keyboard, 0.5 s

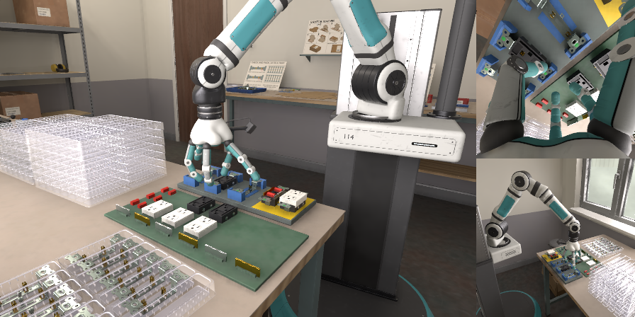R -61 286 757, 3 100 3, -71 4 -71, 53, tips 0 -35 147, 112 -37 129, 20 28 147, -20 28 147, -111 -36 130. Base. Camera 1103, 0 30 95, 100 0 0

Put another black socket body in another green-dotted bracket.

> a10 s29 q44 l2
